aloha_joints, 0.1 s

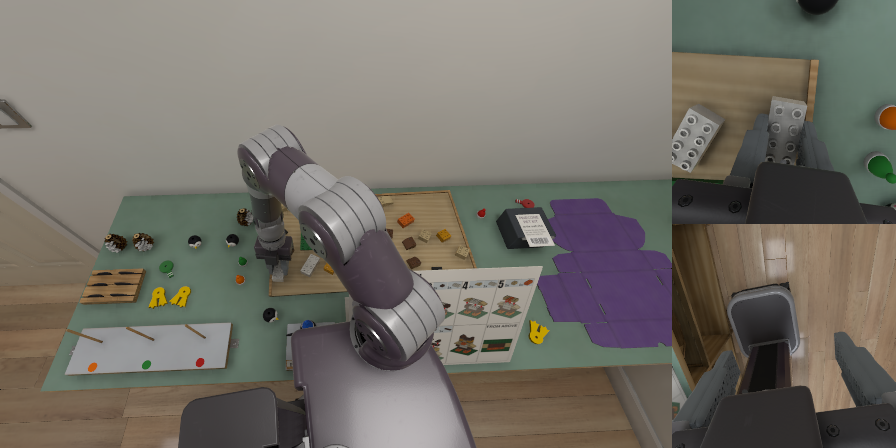R joints -5 -5 41 121 0 24 5, 305 -166 239, 0 0 -100, 0 -100 0, 94. L joints 122 51 31 84 -21 23 155, -155 473 44, -4 -19 -98, -98 22 0, 31. Torso joints 805. Base. Head 81 57. Camera -50 72 868, 9 54 -84, 99 -16 0
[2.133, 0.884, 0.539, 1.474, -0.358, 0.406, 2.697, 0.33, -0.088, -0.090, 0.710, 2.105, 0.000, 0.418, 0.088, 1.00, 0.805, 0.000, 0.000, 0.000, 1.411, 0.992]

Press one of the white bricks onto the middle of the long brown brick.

[2.083, 0.778, 0.546, 1.553, -0.418, 0.411, 2.620, 0.22, -0.087, -0.089, 0.710, 2.104, 0.001, 0.418, 0.086, 1.00, 0.805, 0.000, 0.000, 0.000, 1.409, 0.992]
